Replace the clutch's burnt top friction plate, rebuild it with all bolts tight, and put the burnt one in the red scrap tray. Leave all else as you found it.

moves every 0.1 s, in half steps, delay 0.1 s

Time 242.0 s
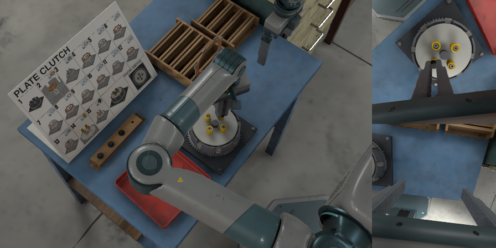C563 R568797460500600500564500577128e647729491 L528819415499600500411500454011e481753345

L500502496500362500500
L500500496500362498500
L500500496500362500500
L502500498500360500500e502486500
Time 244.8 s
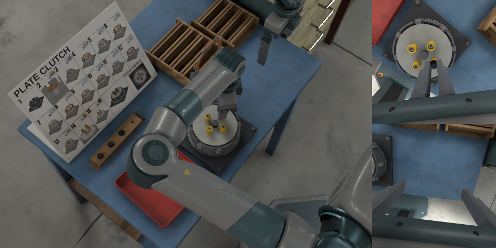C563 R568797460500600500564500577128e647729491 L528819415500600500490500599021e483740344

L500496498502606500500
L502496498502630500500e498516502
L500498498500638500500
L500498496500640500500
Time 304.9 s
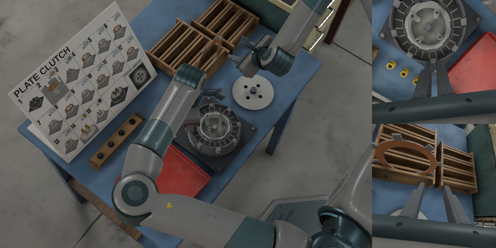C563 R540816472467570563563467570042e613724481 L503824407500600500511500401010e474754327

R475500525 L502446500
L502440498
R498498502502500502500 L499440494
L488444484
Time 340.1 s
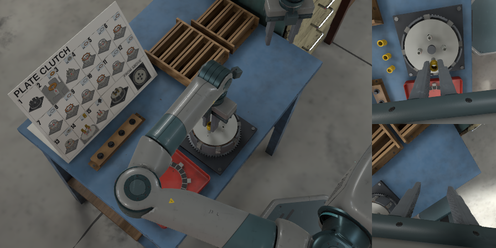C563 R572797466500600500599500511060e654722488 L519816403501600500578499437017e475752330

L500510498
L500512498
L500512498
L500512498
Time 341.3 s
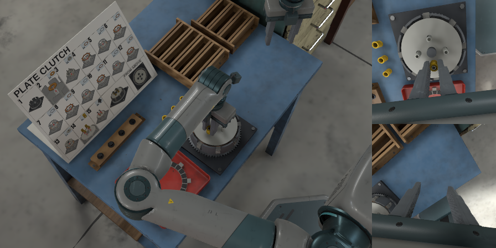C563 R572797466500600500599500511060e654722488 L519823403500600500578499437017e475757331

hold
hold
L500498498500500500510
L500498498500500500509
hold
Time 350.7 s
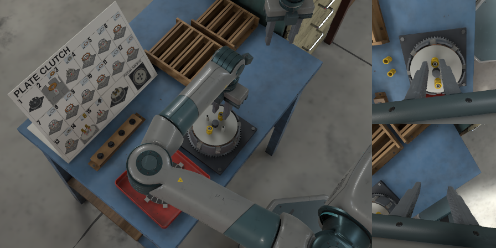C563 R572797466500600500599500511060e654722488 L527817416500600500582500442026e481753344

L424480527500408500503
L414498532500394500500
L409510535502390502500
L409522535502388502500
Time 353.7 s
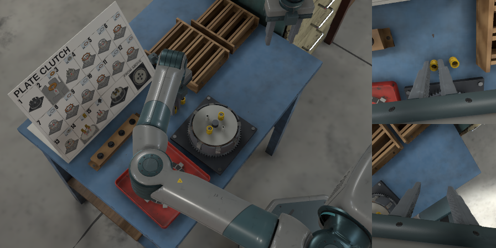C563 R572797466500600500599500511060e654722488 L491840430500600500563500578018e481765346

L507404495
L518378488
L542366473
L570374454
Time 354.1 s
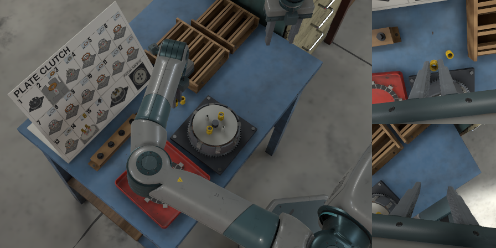C563 R572797466500600500599500511060e654723488 L493824429500600501563500578018e481756344

L601406434
L616446424
L605496430
L581532445
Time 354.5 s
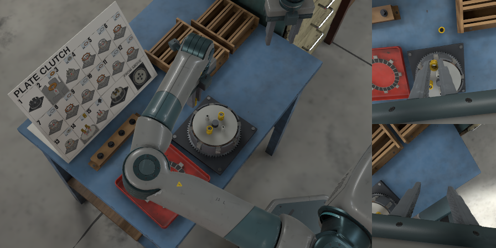C563 R572797466500600500599500511060e654723488 L509809419499600501563500578018e479746339

L548540468
L522530485
L507512495498500498500
L502504496
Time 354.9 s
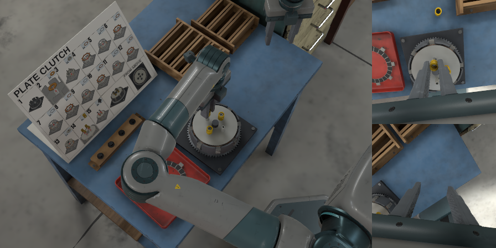C563 R572797466500600500599500511060e654723488 L517815414500600500562500578018e479748338

hold
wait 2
L500502496
L500504496
L500508496
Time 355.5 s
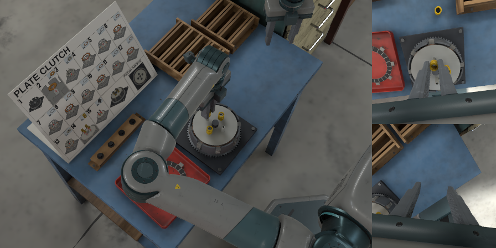C563 R572797466500600500599500511060e654723488 L517815414500600500563500578018e479748338

L500510498
L500512498
L500512498
L500512498
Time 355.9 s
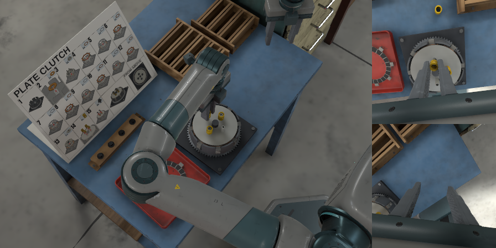C563 R572797466500600500599500511060e654723488 L517817414500600500563500578018e478750338

L500510498
L500510498
L500512498
L502512496
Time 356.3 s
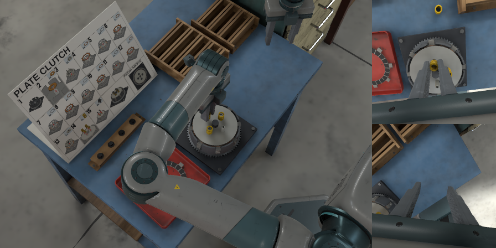C563 R572797466500600500599500511060e654723488 L517819414500600500563500578018e478751338

L502512496
L500512496
L500512498
hold
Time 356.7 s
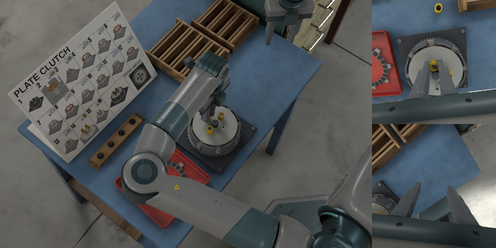C563 R572797466500600500599500511060e654723488 L518822414500600500563500578018e478752338

L500502498
L500498498
hold
hold
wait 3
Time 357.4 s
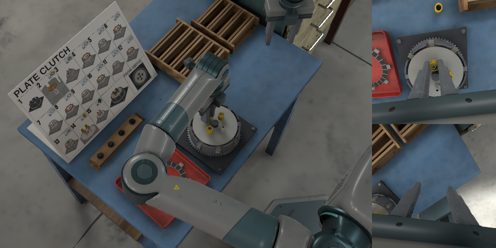C563 R572797466500600500599500511060e654723488 L518823414500600500563500578018e478753339

L500498498500500500510
L500498498500500500508
hold
hold
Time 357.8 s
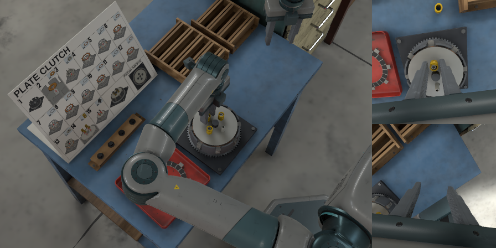C563 R572797466500600500599500511060e654723488 L518823414500600500563500578026e478753339

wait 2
L500482496
L498466500
L484450518
L467450542
L445472574
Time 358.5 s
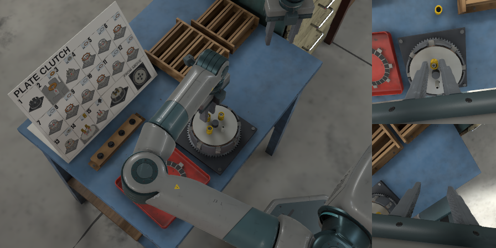C563 R572797466500600500599500511060e654723488 L517818414500600500563500578026e478750339

L428504596502500500503
L421546601
L426574594
L445588568502500502500
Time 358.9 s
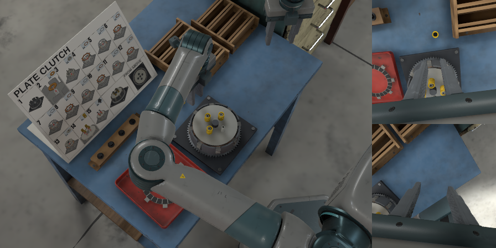C563 R572797466500600500599500511060e654723488 L506817429501600500563500578029e483751347

L467586542
L484562518
L493536505
hold
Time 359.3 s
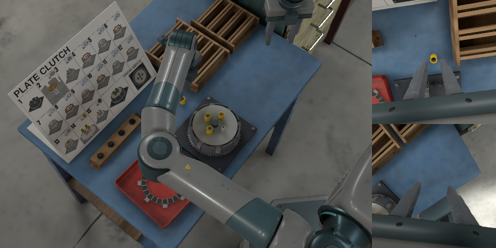C563 R572797466500600500599500511060e654723488 L499831439501600499563500578029e486760354

hold
hold
hold
L500508496
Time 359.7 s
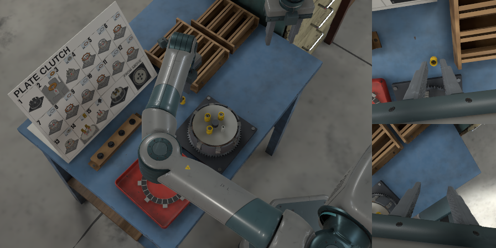C563 R572797466500600500599500511060e654723488 L498833439500600500563500578029e486761354

L500518496
L500534496
L500542496
L500534496
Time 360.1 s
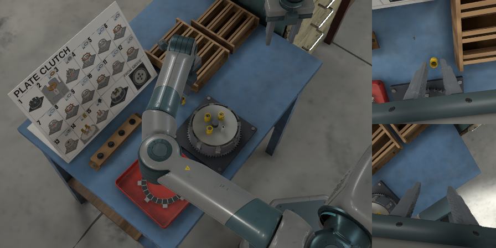C563 R572797466500600500599500511060e654723488 L498837439500600500563500578029e486762354

hold
hold
L500498498
hold
L500498498500500500484
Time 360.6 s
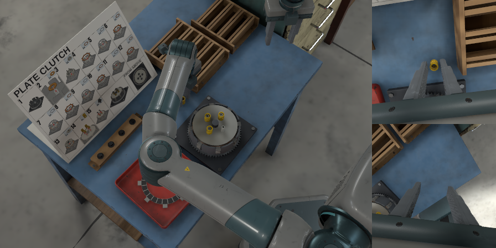C563 R572797466500600500599500511060e654723488 L498840439500600500563500578029e486765354

hold
hold
hold
L500494498500500500493
L500472498500500500504
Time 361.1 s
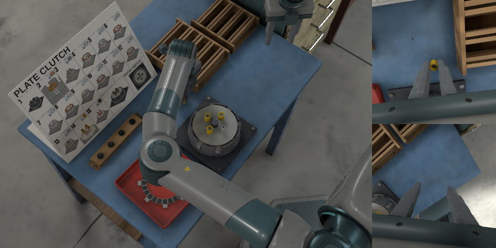C563 R572797466500600500599500511060e654723488 L498840439500600500563500578018e486765354

L502442496
L507406489
L519382478
L538376454
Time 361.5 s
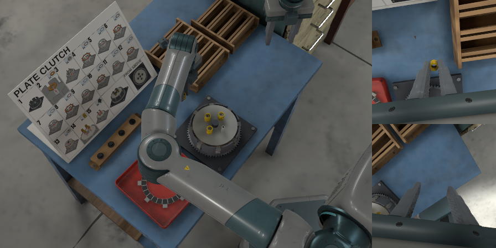C563 R572797466500600500599500511060e654723488 L499830438500600500563500578018e486760354

L561382429
L580406405
L594432389e475452441
L603466380
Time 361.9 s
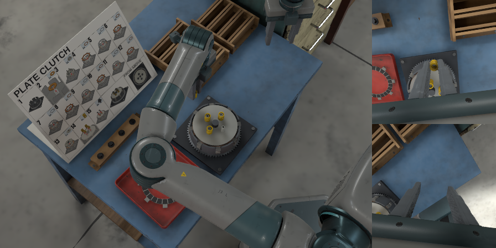C563 R572797466500600500599500511060e654723488 L509812427499600501563500578018e483749347

L603492380
L589522396
L566540421
L540540454
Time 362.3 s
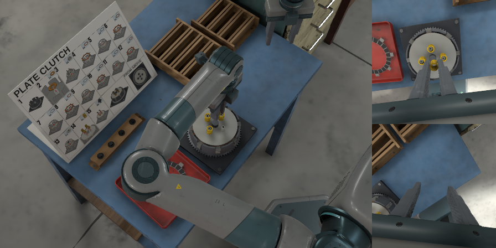C563 R572797466500600500599500511060e654723488 L526811408499600501563500578018e479745338

L519526478
hold
hold
L500500496
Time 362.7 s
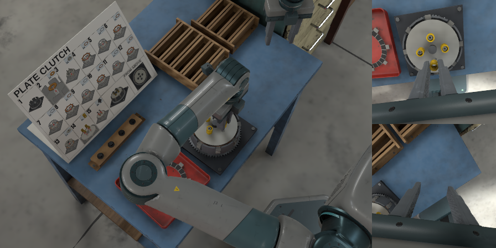C563 R572797466500600500599500511060e654723489 L529815404500600500563500578018e478748337

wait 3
L500500498
L502502498
L502506498
L502510498
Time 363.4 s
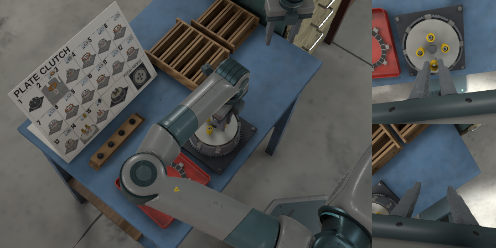C563 R572797466500600500599500511060e654723489 L529816404500600500563500578018e478748337

L500512496
L500512496
L500510496
L500510498
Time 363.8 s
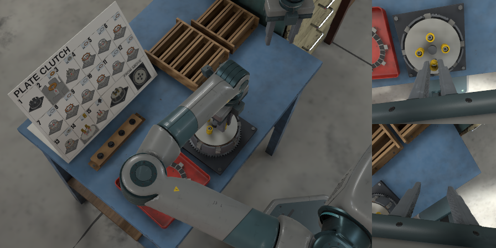C563 R572797466500600500599500511060e654723489 L529818404500600500563500578018e478749337

L500510498
L500512498
L500512498
L502512498
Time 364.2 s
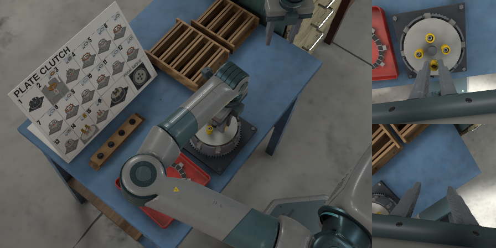C563 R572797466500600500599500511060e654723488 L529820404500600500563500578018e478751337

L502512498
L500512498
L500510496
L499506496
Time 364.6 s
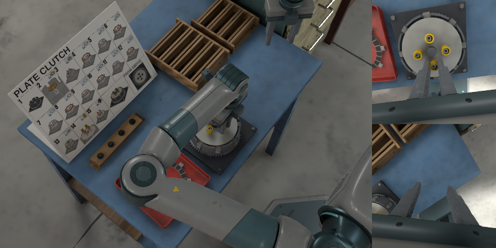C563 R572797466500600500599500511060e654723489 L529822404500600500563500578018e478752337

L500502496
hold
hold
L500500498500500500510
L500500498500500500508
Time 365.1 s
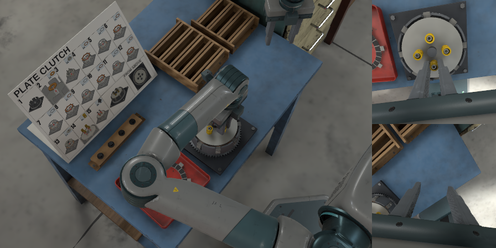C563 R572797466500600500599500511060e654723489 L529823404500600500563500578018e478753337

hold
hold
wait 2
L500482498
L495466495
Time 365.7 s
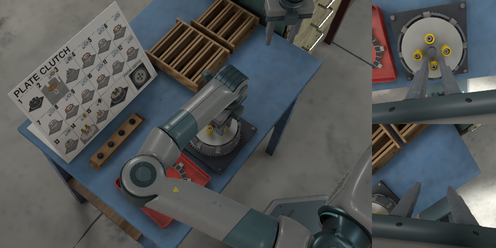C563 R572797466500600500599500511060e654723489 L529823404500600500563500578026e478753337

L469452492500506500500
L435452486500514500500
L394462481500522500500
L362474475500528500493
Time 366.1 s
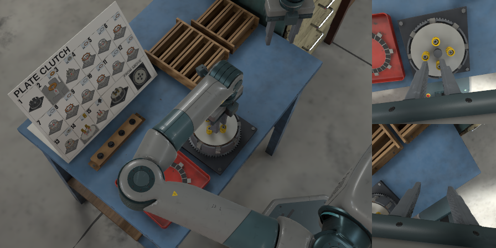C563 R572797466500600500599500511060e654723489 L523816403500600500566500575026e477749334

L344486471500532500500e474508414
L338494470500534500500e478510417
L336502470502534500500e483514427
L338508470502534500500e487518442
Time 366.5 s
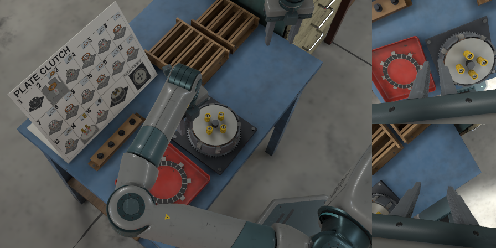C563 R572797466500600500599500511060e654723489 L497814399501600500579500561019e472750319

L338514470502534502500e490518450
L338518472500534502500
L338526472500534502500
L342534473500534502500
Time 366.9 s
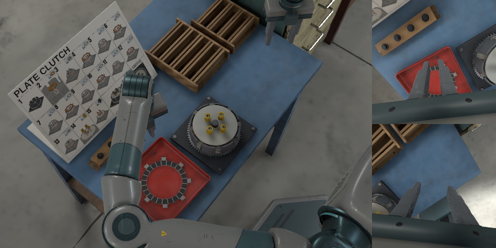C563 R572797466500600500599500511060e654723488 L469816394501600500590499544019e470753309

L344546473501532504500
L354556474501530504500
L384568480501524504500
L419570486500518504500
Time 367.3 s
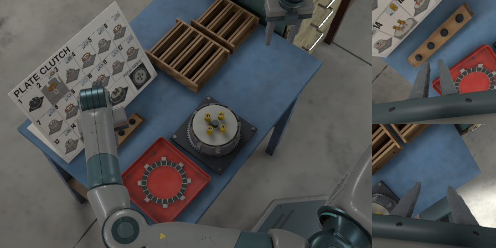C563 R572797466500600500599500511060e654723489 L443824390501600500596499527019e470757308

L459556493
L484532498
L498512500
hold
